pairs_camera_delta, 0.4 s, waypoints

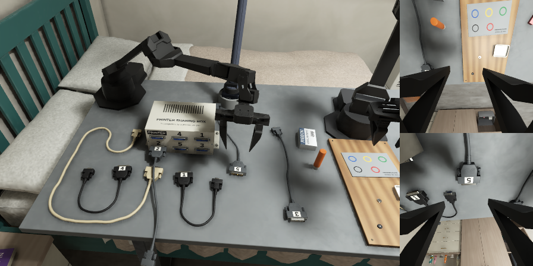R 112 40 790, -7 95 32, 99 11 -11, 66. L 448 25 644, 2 72 69, 99 10 -13, 50. Camera 676, 0 -73 -69

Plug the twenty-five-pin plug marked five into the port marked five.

R: position x=+7 y=+49 z=+37 rotation rx=-0.5 ry=+1.1 rz=+1.1 grip=-1 | L: rotation rx=+0.0 ry=+0.1 rz=+0.0 grip=-1
